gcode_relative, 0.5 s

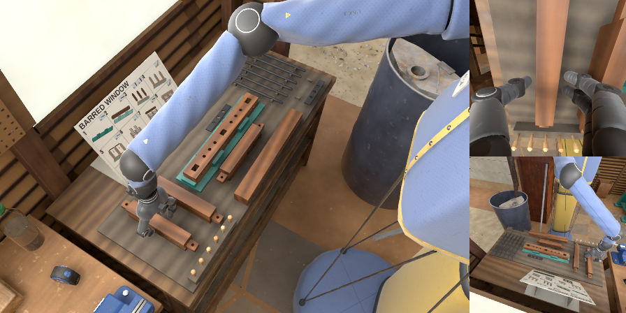R 781 228 79, 0 0 -100, -13 -99 0, 59, tips 0 -42 176, 15 40 178, -15 40 178. Base. Camera 345 605 1239, 22 -51 -83, -91 -41 0

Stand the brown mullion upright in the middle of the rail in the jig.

G91 G1 X-19.3 Y-58.9 Z59.6 A2.9 B0.5 C-13.0 S59.6
